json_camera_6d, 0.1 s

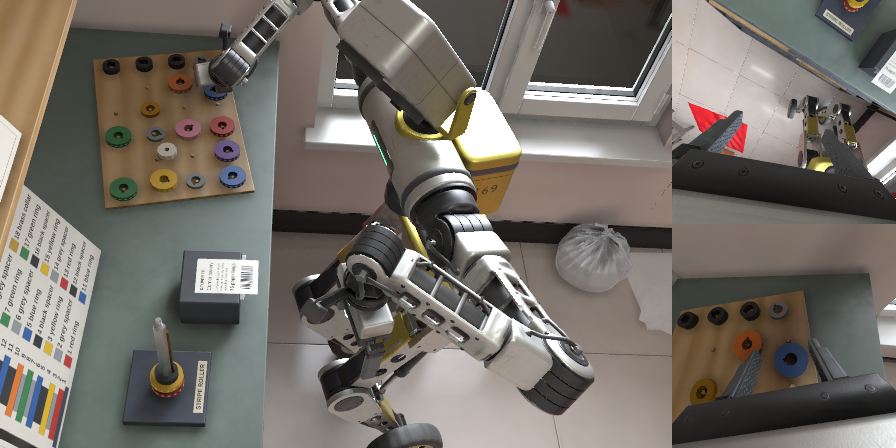R -279 -340 1835, -30 -11 95, 94 -21 28, 65. L 30 168 1195, -9 61 78, -28 -77 57, 110. Base. Camera 1323, 9 -61 -78
{"right": {"position": [-0.279, -0.340, 1.835], "rotation": [-0.165, -0.973, -0.162, 0.939, -0.205, 0.277], "gripper": 0.065}, "left": {"position": [0.030, 0.168, 1.195], "rotation": [-0.955, 0.167, -0.245, -0.281, -0.772, 0.569], "gripper": 0.110}, "base": [0.000, 0.000, 0.000]}

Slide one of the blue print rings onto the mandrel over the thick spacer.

{"right": {"position": [-0.278, -0.336, 1.842], "rotation": [-0.165, -0.973, -0.162, 0.939, -0.205, 0.277], "gripper": 0.065}, "left": {"position": [0.030, 0.168, 1.195], "rotation": [-0.955, 0.167, -0.246, -0.281, -0.773, 0.569], "gripper": 0.110}, "base": [0.000, 0.000, 0.000]}
